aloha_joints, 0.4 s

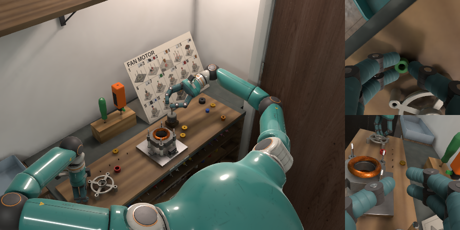R joints 80 68 -36 73 148 -77 -6, 585 -180 165, -4 96 -27, 94 12 32, 13, tips 0 -17 143, 12 12 145, -12 13 145. L joints 119 88 -93 117 -80 79 24, 455 283 29, -3 2 -100, 87 -49 -4, 9, tips 0 15 145, 12 -11 146, -12 -11 146. Torso joints 368. Base. Camera -371 440 1046, 64 -42 -64, -56 -83 -1
[2.081, 1.527, -1.617, 2.044, -1.390, 1.378, 0.423, 0.07, 0.000, 0.015, 0.145, 0.012, -0.011, 0.146, -0.012, -0.011, 0.146, 1.392, 1.194, -0.632, 1.278, 2.577, -1.341, -0.098, 0.10, 0.000, -0.017, 0.143, 0.012, 0.012, 0.145, -0.012, 0.013, 0.145, 0.368, 0.000, 0.000, 0.000]

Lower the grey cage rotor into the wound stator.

[2.077, 1.525, -1.621, 2.042, -1.390, 1.379, 0.421, 0.00, 0.000, 0.011, 0.144, 0.012, -0.009, 0.145, -0.012, -0.009, 0.145, 0.992, 1.169, -0.233, 1.528, 2.482, -0.941, 0.329, 0.16, 0.000, -0.019, 0.146, 0.012, 0.019, 0.147, -0.012, 0.018, 0.147, 0.369, 0.000, 0.000, 0.000]
